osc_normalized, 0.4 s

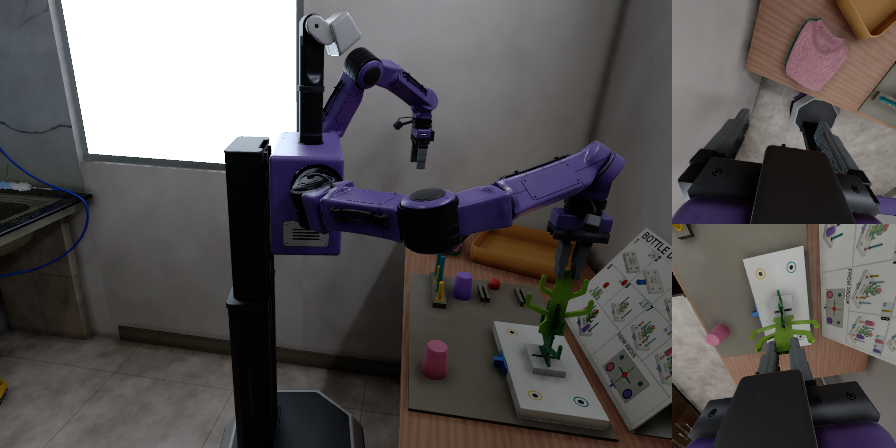R 565 -368 259, 0 0 -100, 98 -20 0, 19. L 428 402 292, 0 0 -100, 0 -100 0, 94. Base. Camera 71 -1102 639, 4 93 -37, 100 -3 3

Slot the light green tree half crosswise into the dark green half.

[-0.004, 0.002, -0.023, 0.000, 0.000, 0.000, 0.77, 0.000, 0.000, 0.000, 0.000, 0.000, 0.000, -1.00, 0.000, 0.000, 0.000]
